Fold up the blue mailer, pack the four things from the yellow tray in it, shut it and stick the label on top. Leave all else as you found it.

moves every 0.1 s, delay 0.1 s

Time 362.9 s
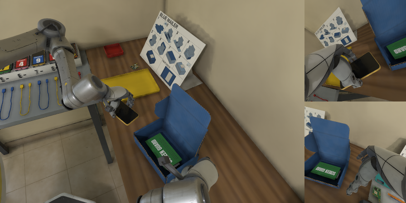C547 R524651317477591535586501552074t509490633i516612634m507547580r489544571e493609198 L467666386499600503430501429067t511493634i526410635m507410635r489454561e398606437

L529499454500510499500t500481499e542506474
L531501454499507499500t500481499e542508470
L532502455499506500500t500481499e540508468
L534502459499505500500t500481499e537506467
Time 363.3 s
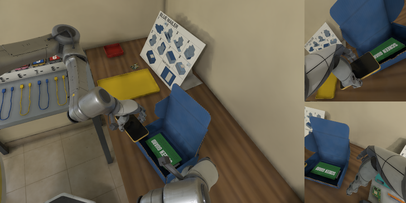C547 R524651317477591535586501552074t509490633i516612634m507547580r489544571e493609198 L480667366500600503421501439067t511493634i526410635m507410635r489454561e416609424

L542501470500504499500t500481499e533501469
L547503481t500481499e528500471
L545509490t500481499e520507475
L536517497t500481499e511517480
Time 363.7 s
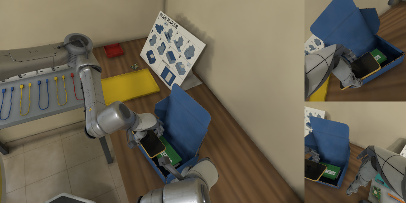C547 R524651317477591535586501552074t509490633i516612634m507547580r489544571e493609198 L499669354499600503418501443067t511493634i526410635m507410635r489454561e428610411

L522527502t500481499e503522487
L510532504t500481499e499520492
L503530504t500481499e497517495
L501523503t500481499e497515496
